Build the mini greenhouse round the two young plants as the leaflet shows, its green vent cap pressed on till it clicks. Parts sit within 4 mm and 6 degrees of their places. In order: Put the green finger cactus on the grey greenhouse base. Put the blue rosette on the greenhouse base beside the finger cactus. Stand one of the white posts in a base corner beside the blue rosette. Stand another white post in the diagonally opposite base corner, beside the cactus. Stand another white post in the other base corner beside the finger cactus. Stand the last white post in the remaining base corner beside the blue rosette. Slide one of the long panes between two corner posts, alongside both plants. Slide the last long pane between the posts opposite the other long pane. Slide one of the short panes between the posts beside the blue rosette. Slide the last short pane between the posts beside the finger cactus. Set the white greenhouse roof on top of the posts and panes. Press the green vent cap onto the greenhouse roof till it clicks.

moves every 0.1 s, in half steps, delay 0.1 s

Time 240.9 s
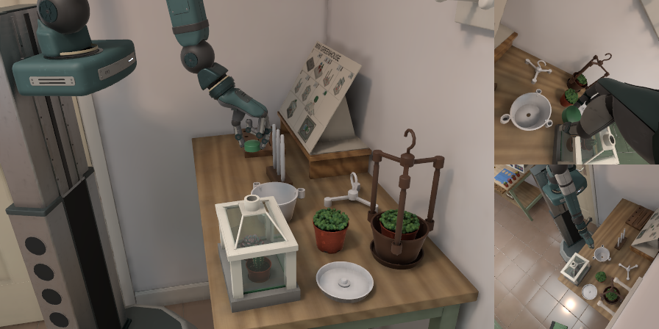C526 R498601487500600500594500466021t516522624i515571625m507545563e449463502

R498516378500526500500
R498516378500526500500
R496514378498524500500
R495514382498522500500
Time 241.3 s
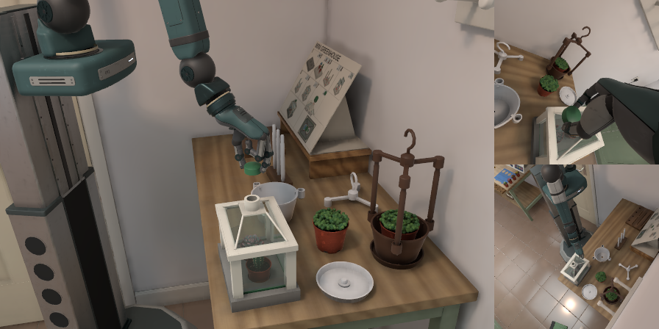C526 R498604463500600501586500449021t516522624i515571625m507545563e448467489

R496512402498518500500
R497508427500512500500
R498504459
R496502483498502500500
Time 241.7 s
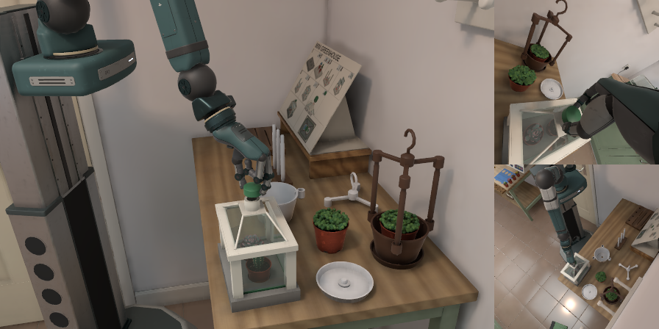C526 R498606444500600500580500440021t516522624i515571625m507545563e446472479

hold
R498500500
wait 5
R502500502
hold
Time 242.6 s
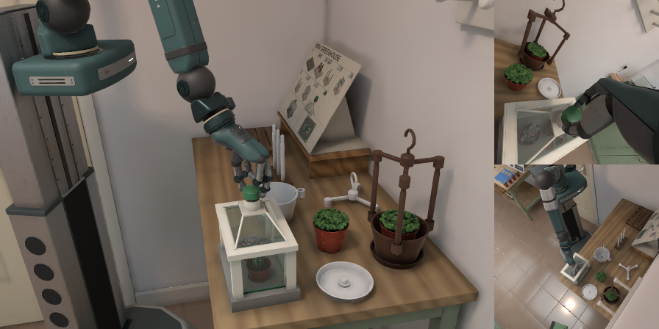C526 R498606444500600500580500440021t516522624i515571625m507545563e446472479

Rt499510498
hold
hold
R498504500
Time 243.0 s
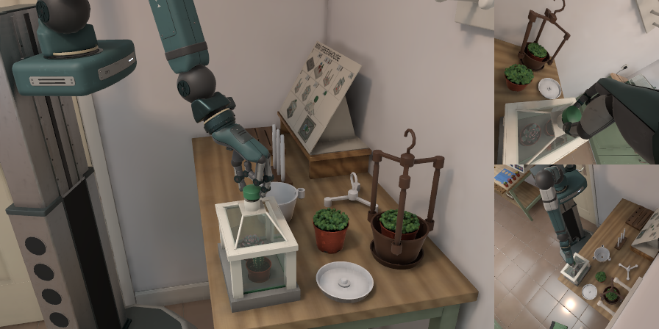C526 R498606444500600500580500440021t514522624i515571625m507545563e446472479

R496508499
R498512500
R500512500
R500512500t502510498
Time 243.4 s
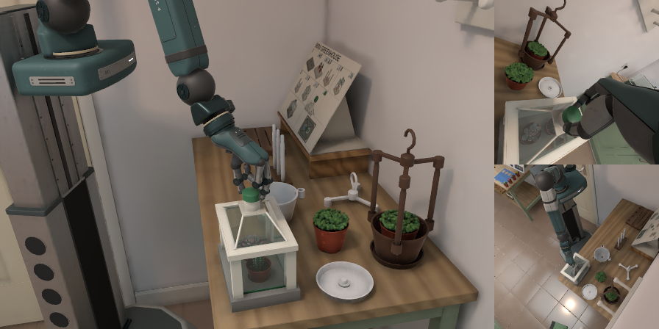C526 R498608444500600500580500440021t514522624i515571625m507545563e447473478

R500514502
hold
R500504500
hold
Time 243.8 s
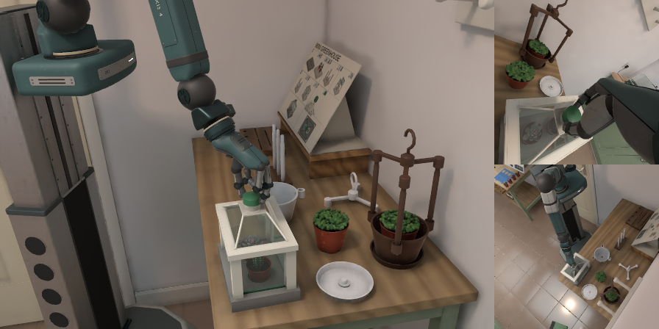C526 R498610444500600500580500440021t515522624i515571625m507545563e448475477

hold
R500504500t501513497i501487497
R500508500t502522494i503479494m500500501
R500510500t503527491i504473491
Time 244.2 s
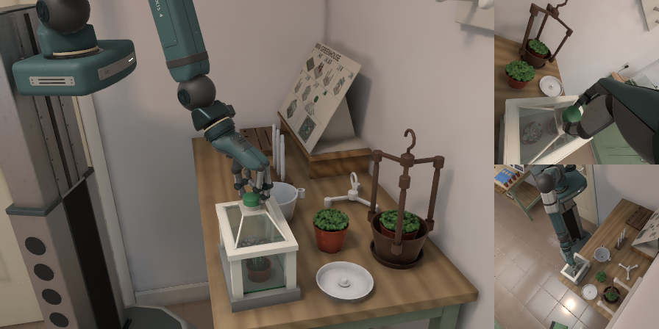C526 R498611444500600500580500440020t515523624i515571625m507545563e448475477

R500512500
R500516500t502527492i503472491
R500520500t502527492m500500499
hold
